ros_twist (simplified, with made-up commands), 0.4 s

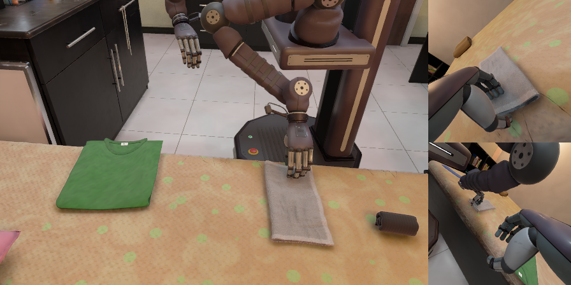R 480 88 220, -9 28 -96, -31 90 30, 45, tips 15 12 140, 21 72 141, 4 72 140, -12 73 136, -27 75 121. L 170 462 17, 1 8 -100, -6 -99 -8, 48, tips 15 -11 139, 21 -73 140, 4 -74 140, -12 -74 136, -28 -76 120. Camera 434 1229 690, -2 -80 -59, -100 3 0

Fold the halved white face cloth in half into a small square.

right_twist: {linear: {x: 0.000, y: 0.000, z: 0.000}, angular: {x: 0.00, y: 0.00, z: 0.00}}
right_gripper: {position: 0.046}
right_thumb: {thumb_x: 0.000, thumb_y: 0.000, thumb_z: 0.000}
right_index: {index_x: 0.000, index_y: 0.000, index_z: 0.000}
right_middle: {middle_x: 0.000, middle_y: 0.000, middle_z: 0.000}
right_ring: {ring_x: 0.000, ring_y: 0.000, ring_z: 0.000}
right_little: {little_x: 0.000, little_y: 0.000, little_z: 0.000}
left_twist: {linear: {x: 0.000, y: 0.005, z: -0.001}, angular: {x: 0.00, y: 0.00, z: 0.00}}
left_gripper: {position: 0.039}
left_thumb: {thumb_x: 0.000, thumb_y: -0.011, thumb_z: 0.000}
left_index: {index_x: 0.000, index_y: 0.014, index_z: 0.000}
left_middle: {middle_x: 0.000, middle_y: 0.013, middle_z: 0.000}
left_ring: {ring_x: 0.000, ring_y: 0.010, ring_z: 0.000}
left_little: {little_x: 0.000, little_y: 0.013, little_z: 0.000}
